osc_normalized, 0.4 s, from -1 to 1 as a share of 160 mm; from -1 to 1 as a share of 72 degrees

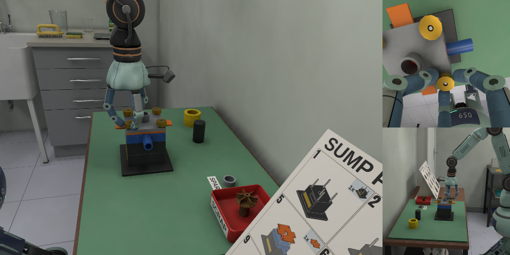R 362 0 145, 0 0 -100, -68 -74 0, 26, tips 0 -21 147, 18 9 145, -21 8 147. Base. Camera 331 -610 435, 26 86 -45, 96 -26 6

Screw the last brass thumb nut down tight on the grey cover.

[-0.001, 0.000, 0.013, 0.004, -0.005, 0.698, 0.60, 0.000, -0.006, 0.000, 0.006, 0.007, 0.003, 0.002, 0.012, 0.001, 0.000, 0.000, 0.000]
